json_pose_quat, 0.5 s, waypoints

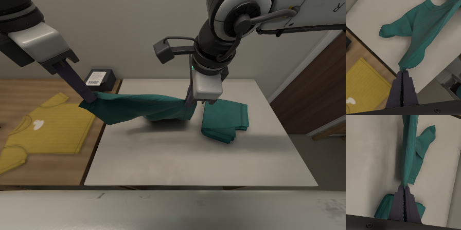R 398 -51 1004, 25 8 -96, 97 -1 25, 3. L 369 224 1060, 8 0 -100, -61 -79 -5, 3. Base. Head 0 54. Camera 143 0 1291, 58 0 -81, 0 -100 0
{"right": {"position": [0.398, -0.051, 1.004], "rotation": [0.061, 0.699, 0.702, 0.121], "gripper": 0.003}, "left": {"position": [0.369, 0.224, 1.060], "rotation": [0.012, -0.946, 0.323, -0.037], "gripper": 0.003}, "base": [0.000, 0.000, 0.000], "head": [0.001, 0.950]}

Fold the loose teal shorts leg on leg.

{"right": {"position": [0.371, -0.051, 0.979], "rotation": [0.049, 0.701, 0.703, 0.109], "gripper": 0.000}, "left": {"position": [0.338, 0.224, 1.033], "rotation": [0.011, -0.933, 0.358, -0.023], "gripper": 0.000}, "head": [0.002, 0.949]}
